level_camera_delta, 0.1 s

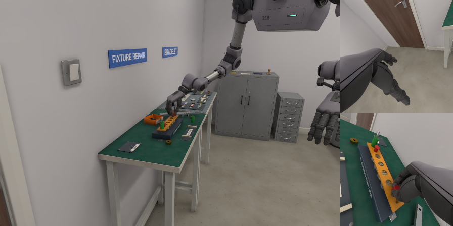R 25 403 1259, -6 100 -2, -92 -6 -39, 6, tips 15 36 123, 21 56 124, 5 57 124, -12 44 56, -28 40 51. L 480 270 645, 0 100 0, 79 0 62, 96, tips 15 12 123, 26 -105 124, 5 -106 125, -16 -106 122, -40 -102 103. Base. Camera 476, 0 30 95, 100 -1 0

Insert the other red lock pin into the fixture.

R503512501499500500494t504536481i498482491m500482490r500499500l500500500 L501500500 B500500500
